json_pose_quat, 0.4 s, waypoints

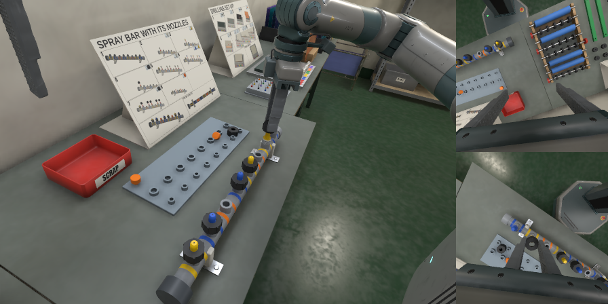R 488 -289 133, 0 0 -100, -62 78 0, 33. L 594 221 320, 0 0 -100, 0 100 0, 128. Base. Camera 243 244 470, 45 -65 -61, -77 -63 10
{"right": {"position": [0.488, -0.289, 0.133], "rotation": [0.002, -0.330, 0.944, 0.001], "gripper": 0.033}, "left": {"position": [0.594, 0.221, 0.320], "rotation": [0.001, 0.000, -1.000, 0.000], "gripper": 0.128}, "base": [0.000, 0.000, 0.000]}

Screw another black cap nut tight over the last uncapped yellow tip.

{"right": {"position": [0.488, -0.289, 0.110], "rotation": [0.003, -0.331, 0.944, 0.001], "gripper": 0.000}}
